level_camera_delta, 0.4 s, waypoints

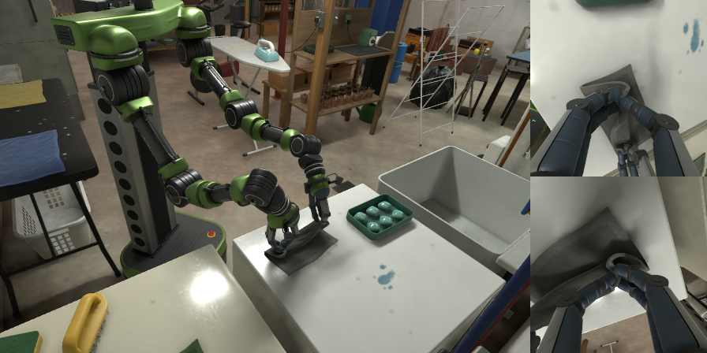R 78 708 653, 0 100 1, -98 0 -21, 0, tips 0 -12 145, 12 3 147, -12 3 146. L 208 677 735, 19 95 -26, 25 -31 -92, 0, tips 0 10 145, 12 -4 146, -12 -4 147. Camera 744, 3 58 82, 100 -5 0

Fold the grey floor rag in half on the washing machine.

R500500500t500521489i500482490m500484492 L504523501492500494500t500478489i500516492m500518491
